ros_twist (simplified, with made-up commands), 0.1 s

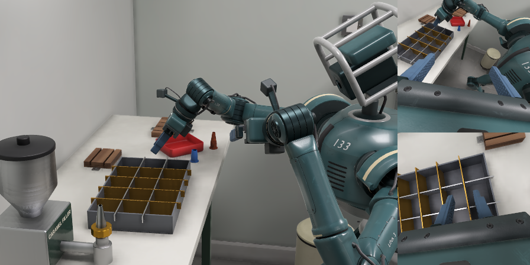R 534 -271 120, 57 -16 -81, -28 -96 -1, 38. L 349 146 294, 1 -90 -44, -100 1 -5, 110. Base. Camera 674 1238 713, -16 -93 -34, -99 17 1

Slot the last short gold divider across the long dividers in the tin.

right_twist: {linear: {x: -0.069, y: 0.022, z: 0.094}, angular: {x: 0.00, y: 0.00, z: 0.00}}
right_gripper: {position: 0.038}
left_twist: {linear: {x: 0.000, y: 0.000, z: 0.000}, angular: {x: 0.00, y: 0.00, z: 0.00}}
left_gripper: {position: 0.110}
cmd_vel: {linear: {x: 0.000, y: 0.000}, angular: {z: 0.00}}
